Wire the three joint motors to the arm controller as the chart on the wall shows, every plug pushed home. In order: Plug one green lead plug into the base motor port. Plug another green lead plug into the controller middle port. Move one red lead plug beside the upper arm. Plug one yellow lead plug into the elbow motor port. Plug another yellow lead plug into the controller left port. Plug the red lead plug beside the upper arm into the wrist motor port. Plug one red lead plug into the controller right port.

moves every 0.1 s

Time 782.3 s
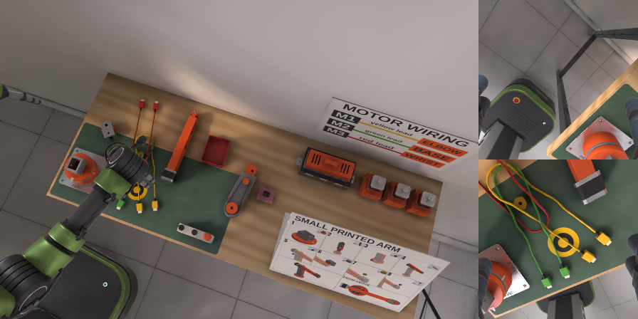C573 R417781327500600503575502434126t500425646i512574647m488574647e381713243 L317781376502600504597497526126t500575645i512426647m488426647e270717288

R499499499 L499499499
B502496500
B507486500
R501500499 B514473499
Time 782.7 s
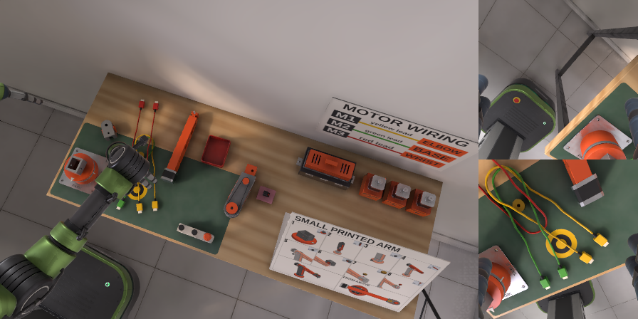C573 R419780327500600503575502434126t500425646i512574647m488574647e384713243 L320781376503600504596496526126t500575645i512426647m488426647e272717288

B520462498
B524453498
B526448498
B527447498
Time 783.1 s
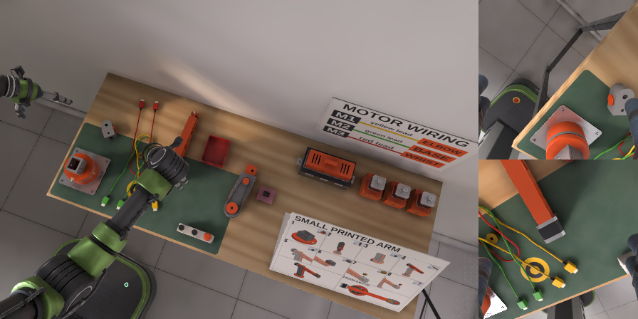C573 R445782327499600503574502433126t500425646i512574647m488574647e405713243 L346781376502600504597497525126t500575645i512426647m488426647e294717289

B525451498
B521458499
B516469499
B510482500
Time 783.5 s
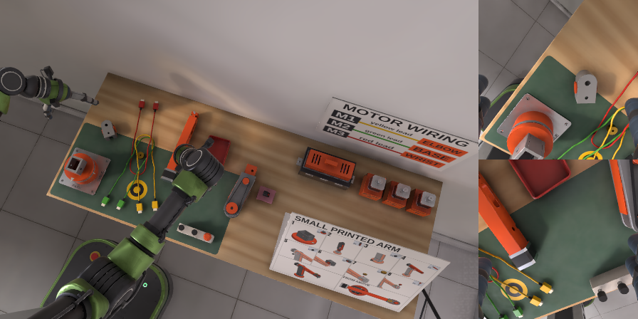C573 R464781326499600503574503433126t500425646i512574647m488574647e425713243 L365781376502600504597497525126t500575645i512426647m488426647e314717288

hold
hold
hold
hold
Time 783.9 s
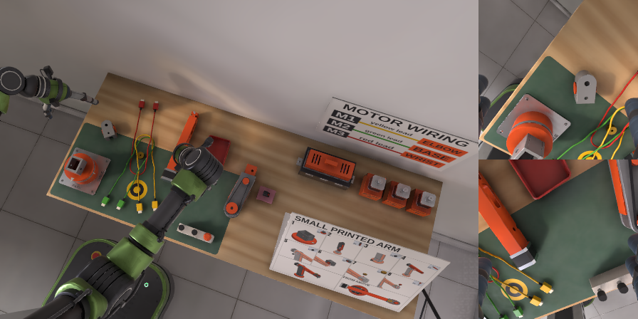C573 R463781327500600503574502433126t500425646i512574647m488574647e427713243 L363781376502600504597497525126t500575645i512426647m488426647e316717288

hold
hold
hold
L500499499
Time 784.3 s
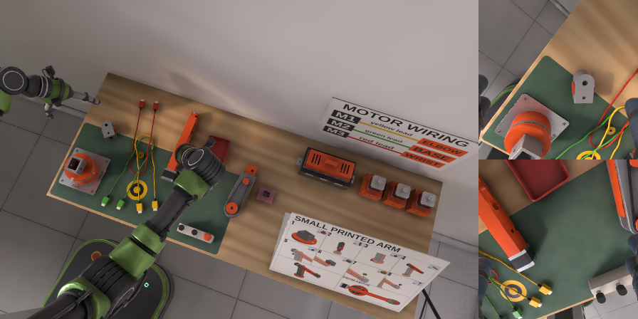C573 R464781327500600503574502433126t500425646i512574647m488574647e427713243 L365781376502600504597497525126t500575645i512426647m488426647e316717289

hold
hold
hold
hold
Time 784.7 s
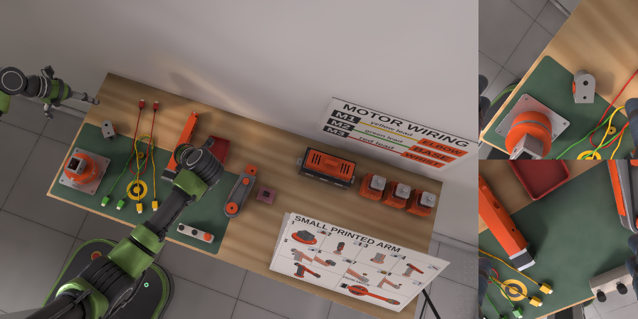C573 R463781327500600503574502433126t500425646i512574647m488574647e427713243 L364781376502600504597497525126t500575645i512426647m488426647e316717289

R487500496500498500500t500502500i500498500m500498500 L504500495502501498500t500497500i500503500m500503500
R472501492499497500500t500511500i500489500m500489500 L507500490504502495500t500489500i500511500m500511500
R453503486499494501500t500512500i500488500m500488500 L511500483507503492500t500488500i500512500m500512500
R442503483499493501500t500511499i500489499m500489499 L514499479509503489500t500489500i500511500m500511500
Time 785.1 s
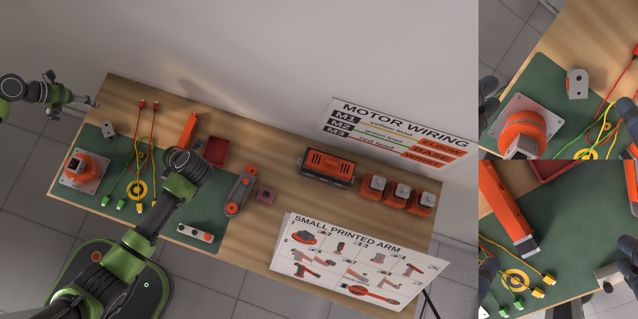C573 R453782324499600502577502436110t500436646i512563647m488563647e423716239 L368781373508599509597490522110t500564646i512437647m488437647e315718284

R435503482498492501500t500510499i500490499m500490499 L516500476509503488500t500489500i500511500m500511500
R434504482498492501500t500511500i500489500m500489500 L517500476509502488500t500489500i500511500m500511500
R435505483498492501500t500512500i500488500m500488500 L518501477509501489500t500489500i500511500m500511500
R436508482498492501500t500513500i500487500m500487500 L518501477509500490500t500489500i500511500m500511500
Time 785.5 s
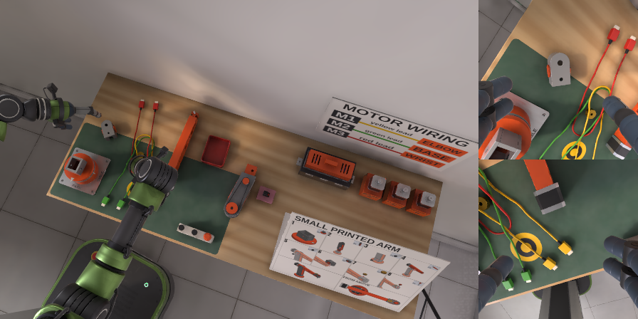C573 R430783317499600500583501444083t500449646i512549647m488549647e413720229 L374782365522596520595475518084t500551646i512450647m488450647e311721274

R437513483498492501500t500512500i500488500m500488500 L518501477509500490500t500489500i500511500m500511500
R438519482498492501500t500512500i500488500m500488500 L518501477508499490500t500489500i500511500m500511500
R439525483498492501500t500512500i500488500m500488500 L518502476508498491500t500489500i500512500m500512500
R443531484499492501500t500512500i500488500m500488500 L518502476507497491500t500489500i500512500m500512500
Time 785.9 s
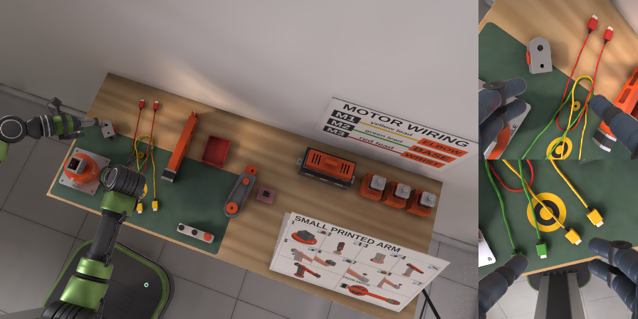C573 R409790311499600497588500453054t500464646i512535647m488535647e407721221 L381782358532590530591463516057t500538646i512463647m488463647e308722264

R457537488499494501500t500512500i500488500m500488500 L517504476507496492500t500488500i500512500m500512500
R472542491t500503500i500498500m500498500 L517504478506496493500i500508500m500508500
R487540496500498501500t500512497i500491498m500491498 L515505480505496494500t500492498i500506499m500506499
R495533498t500502500i500498500m500498500 L513504484504497496500t500496500i500504500m500504500
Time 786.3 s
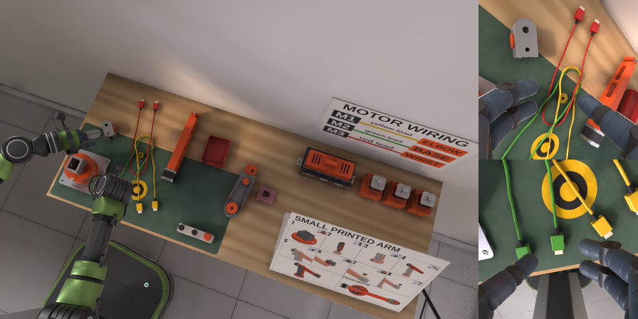C573 R399805308498600496590500457034t500475644i512526646m488526646e406721221 L387784351537585538587454518036t500527645i512473647m488473647e304722258

R499521499t500511497i500491498m500491498 L508503489t500492498i500506499m500506499
Rt500499501i500499501m500499501 L503500495501499499500t500484495i500512497m500512497
Rt500506499i500496499m500496499 Lt500496499i500503499m500503499
Rt500496502i500501501m500501501 Lt500505502i500498501m500498501
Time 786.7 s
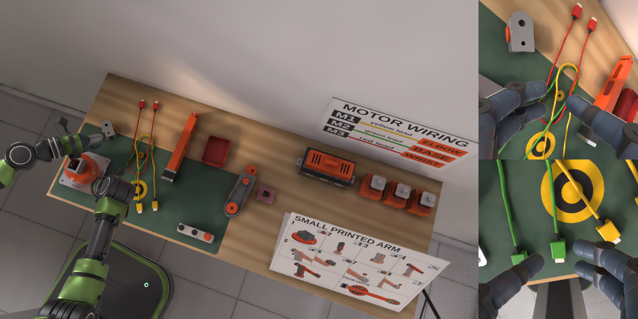C573 R399808308498600496590500457026t500479644i512522646m488522646e406721223 L389784349537584539586453518019t500517643i512481645m488481645e303721257

Rt500497501
L500500499
hold
R500503499t500501500i500499500m500499500
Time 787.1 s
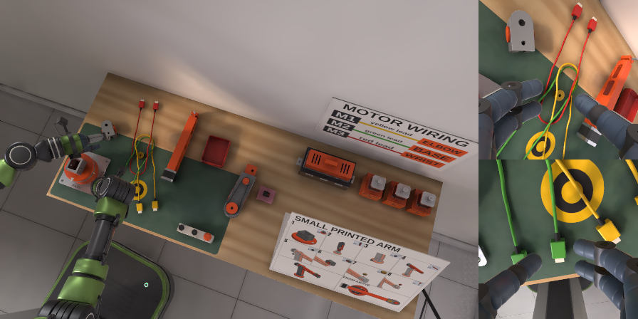C573 R399808308498600496590500457031t500475645i512523646m488523646e406721223 L389784349537584539586453519030t500525646i512477647m488477647e303721257

R499509499t500506499i500496499m500496499
R499515498t500501500i500499500m500499500
R499519498t500505498i500496499m500496499
R499519498t500501500i500499500m500499500
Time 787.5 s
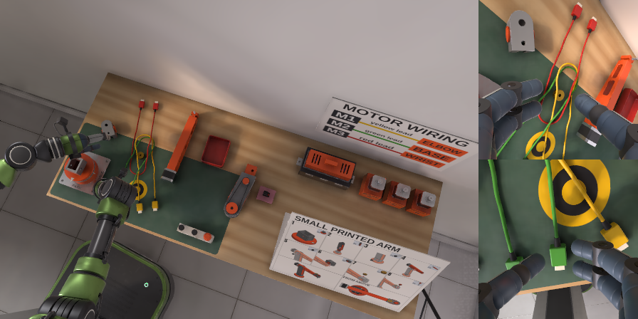C573 R399814308498600496590500457024t500480644i512520646m488520646e406721225 L389784349537584539586453518030t500525646i512477647m488477647e303721257

R499516499t500505499i500496499m500496499
R500511499t500497501i500502501m500502501
R500508499t500501500i500498500m500498500
R500505499t500497501i500502501m500502501
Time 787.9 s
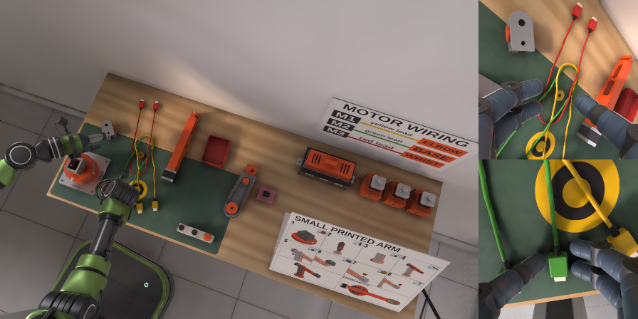C573 R399818308498600496590500457022t500480645i512520646m488519646e407720227 L389784349537584539586453518030t500525646i512477647m488477647e303721257

hold
Rt500503501i500497501m500496501
R500502499500500500500
Rt500504501m500495500
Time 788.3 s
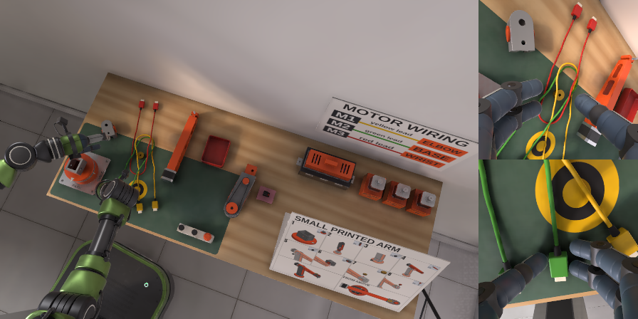C573 R399818308498600496590500457020t500481646i512519647m488517647e407720227 L389784349537584539586453518030t500525646i512477647m488477647e303721257

Rt500505500i500495500m500494500
R500503499t500506500m500494500
Rt500502500i500494500m500499500
Ri500495500m500500499 L500499499
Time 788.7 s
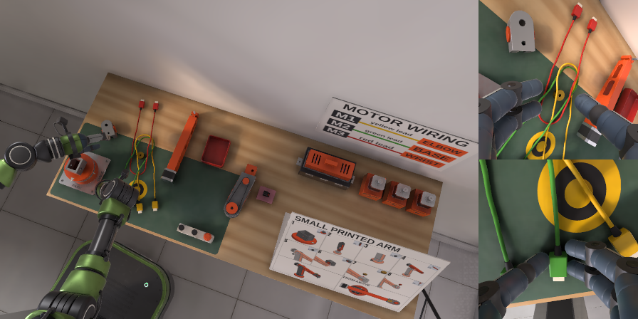C573 R399818308498600497590501457015t500483646i512515647m488515648e407720227 L389784349537584539586453518030t500525646i512477647m488477647e303721257

Ri500495500
Ri500495500
Ri500494500
hold
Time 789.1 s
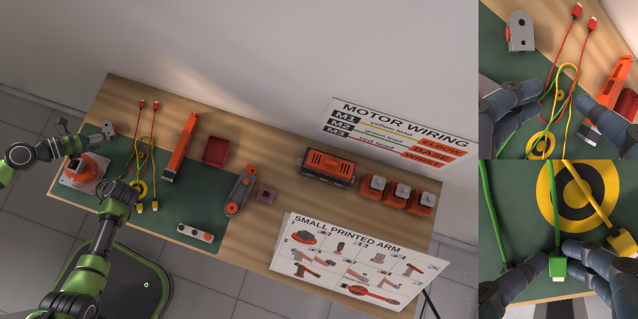C573 R399818308498600497590500457014t500482646i512512647m488515647e407720227 L389784349537584539586453518030t500525646i512477647m488477647e303721257

Ri500494500
Rt500501499i500494499
Ri500493499
Rt500504499i500497499m500498499
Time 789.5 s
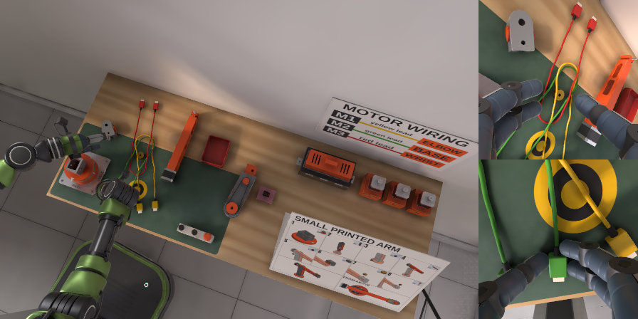C573 R399818308498600497590500456013t500482646i512510647m488515647e407720227 L389784349537584539586453518030t500525646i512477647m488477647e303721257

Rt500509497i500494498m500494498
Rt500513496i500491497m500491497
Rt500513495i500490496m500490497
hold
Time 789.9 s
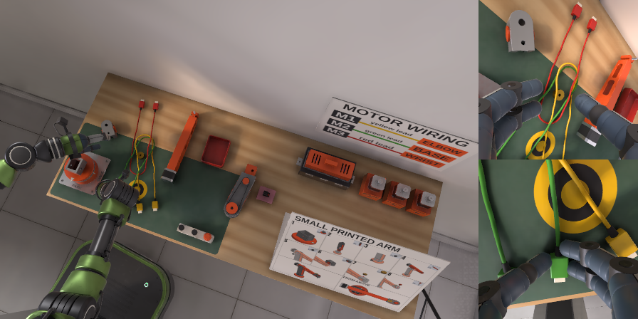C573 R399818308499600497590500456010t500486645i512510646m488515647e407720227 L389784349537584539586453518030t500525646i512477647m488477647e303721257

hold
hold
R499494499
R499486499
R499474499
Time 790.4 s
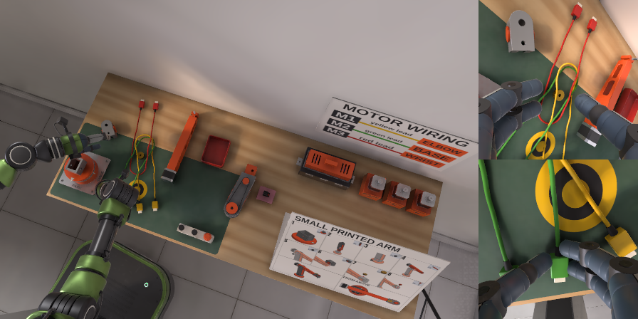C573 R399816308498600496590500457010t500486645i512510647m488515647e407720226 L389784349537584539586453518030t500525646i512477647m488477647e303722257

R500466499 L499499497500501500500
R507462501504497499500 L498500486498507503500
R516463504509493497500 L497501474496514506500
R530468509517488494500 L496503459493523511500
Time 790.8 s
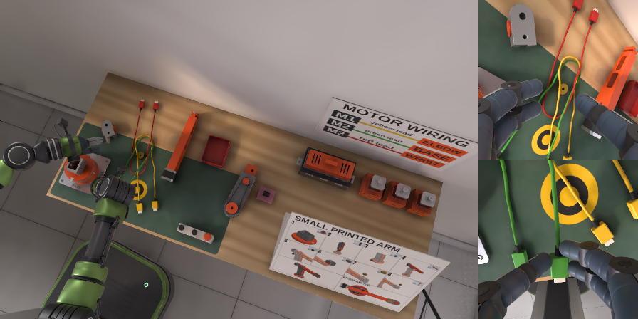C573 R401804309499600501592501460010t500486645i512510647m488515647e406721220 L388784345538586535589456513030t500525646i512477647m488477647e302721256

R541475513523484491500 L496504449491528515500
R550484516527481489500 L495507443489530519500
R552491517527481487500 L495512442488529522500
R547496515524484488500 L495520445487528526500
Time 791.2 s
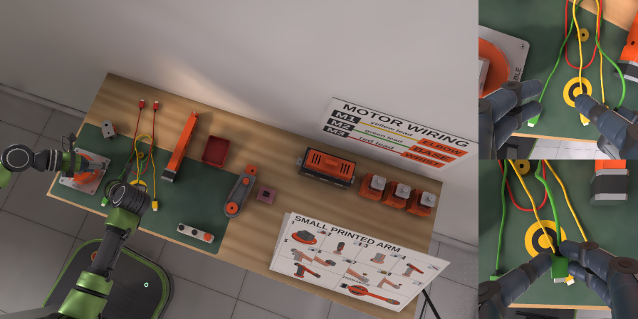C573 R417797315507595531598500480010t500486645i512510647m488515647e406722215 L387787326527595513596475485031t500525646i512477647m488477647e302721256

R538498512520487489500 L496528450488525527500
R524499507512492493500 L497537463491519522500
R511499503506496496500 L498542475494513516500
L499541487
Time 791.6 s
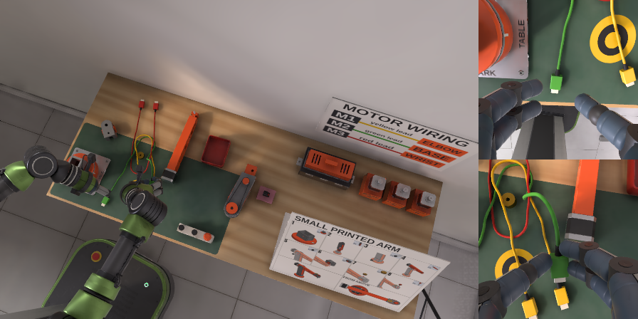C573 R428797319510587549599493491010t500486645i512510647m488515647e406722215 L386799312501600497593498464031t500525646i512477647m488477647e308722263

L499534494
L499521497
hold
hold
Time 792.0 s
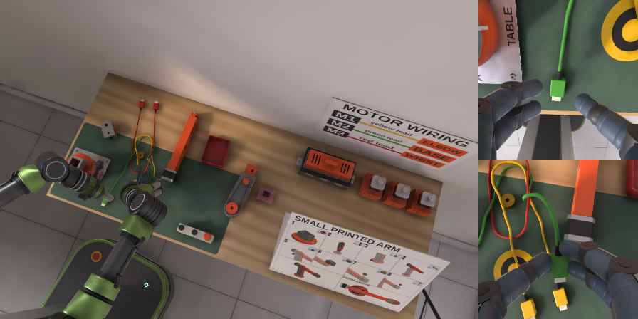C573 R428796319511587549599493491010t500486645i512510647m488515647e406722214 L386808310498600496592500461031t500525646i512477647m488477647e311721265

L500500500
hold
L500501500t500497500i500503500m500503500
L499506500t500496499i500503499m500503499
L499512499500501500500t500497500i500502500m500502500
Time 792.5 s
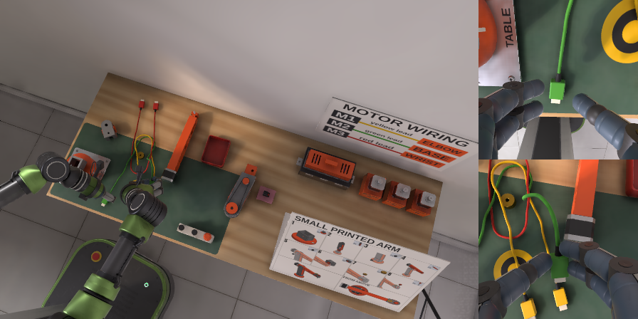C573 R428797319511587549599493491010t500486645i512510647m488515647e406722214 L386809310499600496592500461027t500523645i512479647m488479647e311721265

L499518499t500496499i500503499m500503499
L500520500t500501500i500499500m500499500
L500517500t500501500i500500501m500500501
L499513500i500499501m500500501
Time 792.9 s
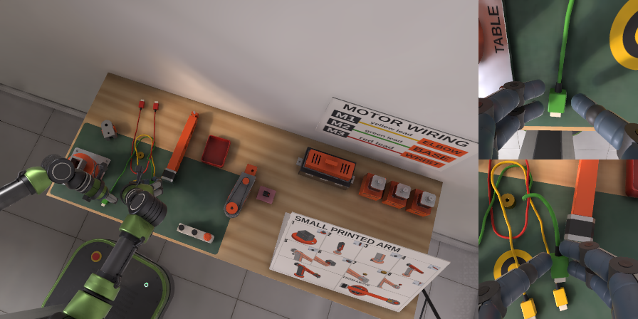C573 R428797319511587549599493491010t500486645i512510647m488515647e406722214 L386816311498600496592500460025t500522645i512479647m488479647e313721268

L499509499
L499506499
hold
Li500501500
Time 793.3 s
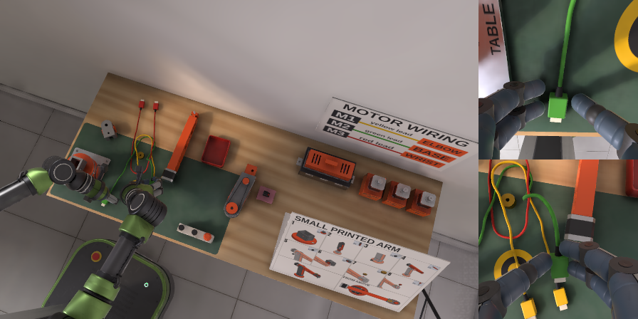C573 R427796319511587549599493491010t500486645i512510647m488515647e406721214 L386818310498600496592500461025t500522645i512479647m488480647e314721269

hold
L500502499t500497500i500504500m500505499
Lt500496500i500505500m500506499
Lt500496500
Lt500496500m500505500
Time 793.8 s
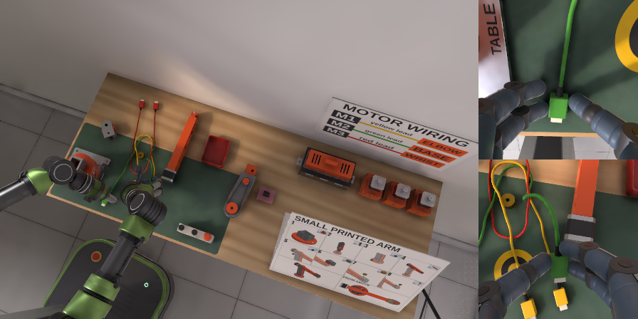C573 R427796319511587549599493491010t500486645i512510647m488515647e406722215 L386818311498600496592500461019t500518645i512480647m488484646e314721268

L500502499t500496500i500505500
Lt500501500m500499500
Lt500498499i500502499m500502499
Lt500494498i500506499m500506498
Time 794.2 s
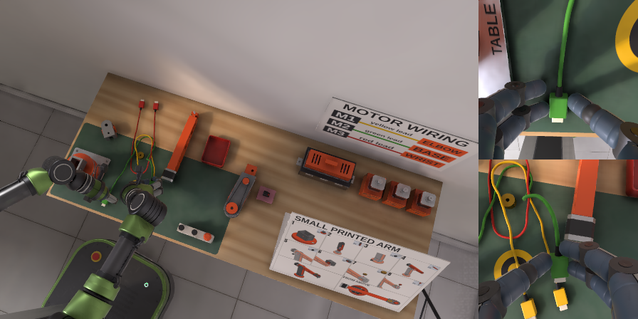C573 R427797319511587549599493491010t500486645i512510647m488515647e406722215 L386818311498600496592500461018t500517645i512480646m488485647e314721268

Lt500489496i500509498m500509497
Lt500489496i500509498m500510497
Lm500511496
Li500505499m500510497
Li500503499m500511496
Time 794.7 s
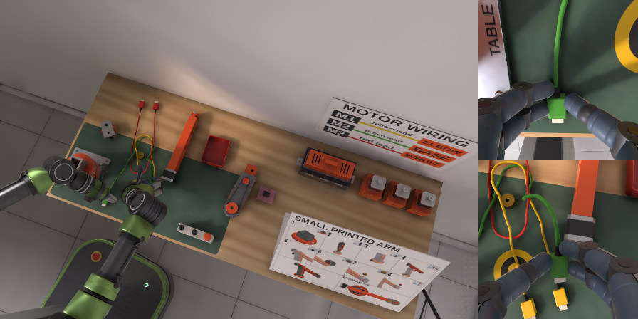C573 R428797319511587549599493491010t500486645i512510647m488515647e406722214 L386818311498600496592500460010t500514644i512487645m488485646e314721269

Lt500491497m500511497
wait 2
R500496504 L500492501502500498500
R501493510 L501483503503500496500
R502489516501500500500 L503471506505500494500
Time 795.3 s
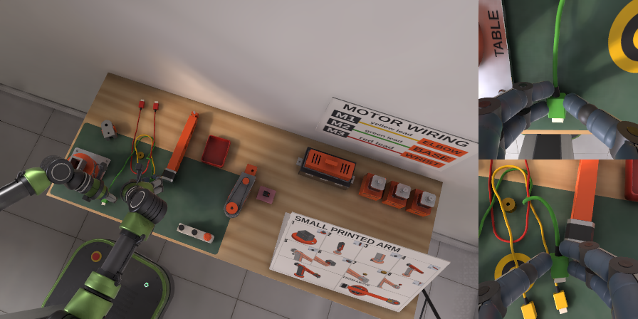C573 R428795321511587549599493491010t500486645i512510647m488515647e407722215 L386815311501600498592498460010t500513644i512487645m488485647e313721267

R503488519 L504464509507500492500
R503486521502500500500 L505460517509501491500
R503486521 L505459526511503490500
R503486521 L504461536513506490500
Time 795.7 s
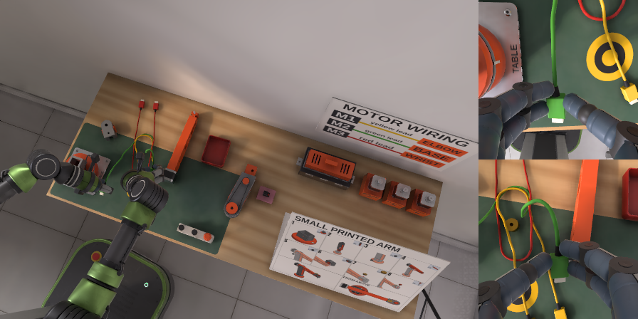C573 R429791329511586550599493491010t500486645i512510647m488515647e409721220 L388801318512599510590493458010t500513644i512488645m488484647e308722262

R503486522501500500500 L504463542514508490500
R503486522 L504466545514508490500
R502485522501500500500 L504467547514508490500
R501485523502499500500 L502469548514508491500
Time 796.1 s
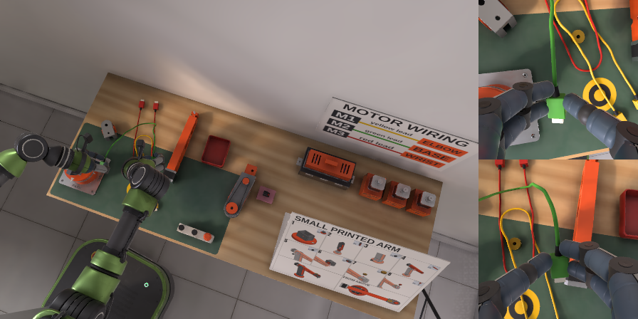C573 R430786337511585551599493491010t500486645i512510647m488515647e411720227 L390789335525594524585491448010t500513644i512488645m488484647e308722263

R500484525502498500500 L500471549514508493500
R500483527501497499500 L498475548512508497500
R499482529501497498500 L497479547511507500500
R498481529501496498500 L495482547511507502500
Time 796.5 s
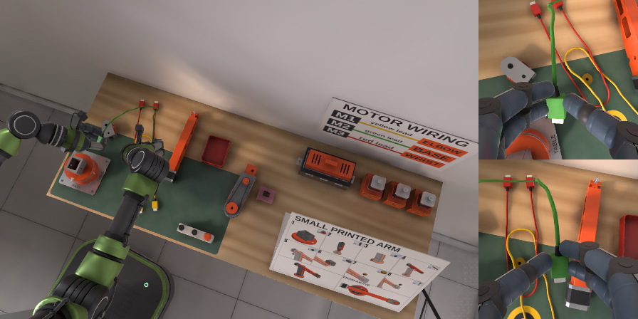C573 R430780347510584553600492494010t500486645i512510647m488515647e413718234 L389780352531588535579496439010t500513644i512488645m488484647e312721270

R497479529501495498500 L494483547511507502500
R498476527500494498500 L494480545511507503500
R498474524500493496500 L494476541510508504500
R498471521499491495500 L495472534509509505500
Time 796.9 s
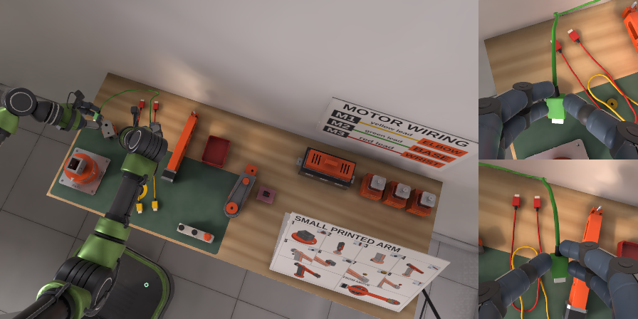C573 R429772356509584554599488502010t500486645i512510647m488515647e415715243 L387773368532585543573507432010t500513644i512488645m488484647e316719279

R499468518499489494500 L496469527507511506500
R501466516499489493500 L498465522507512507500
R501466514499489493500 L498464518506512508500
R501471511499490494500 L499467514505510507500
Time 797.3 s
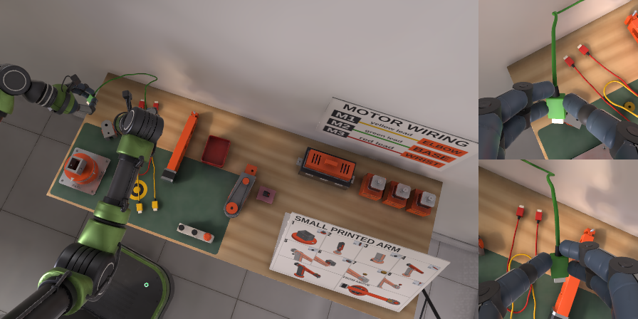C573 R429761362508584554597481515010t500486645i512510647m488515647e416712251 L386762377531584545561519423010t500513644i512488645m488484647e319717287

R500476508499492495500 L499473510504508506500
R500485504 L500483506502505504500
L500491502501503502500
hold
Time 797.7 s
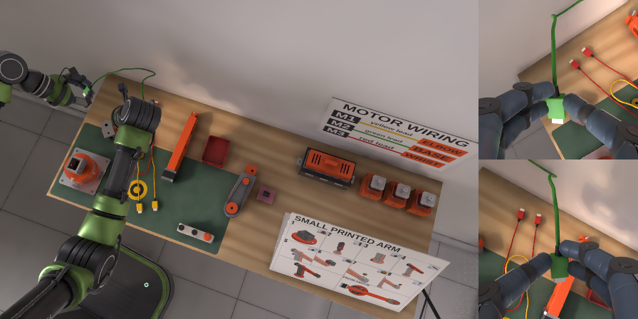C573 R429756364508584554595477520010t500486645i512510647m488515647e417710254 L386756379530584545556523420010t500513644i512488645m488484647e321716291

R500498499
hold
hold
hold
L500499498
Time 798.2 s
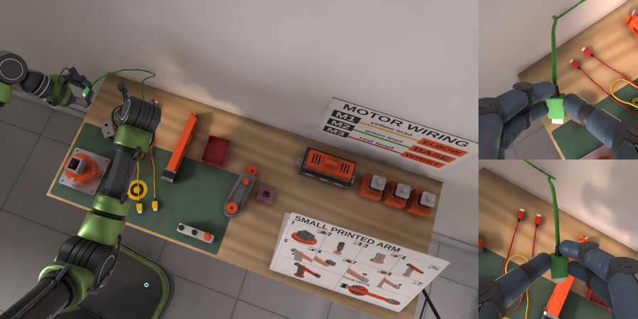C573 R429756364508584554595477520010t500486645i512510647m488515647e417710254 L386756379530584545555523420010t500513644i512488645m488484647e321716291

R500499498
hold
hold
hold
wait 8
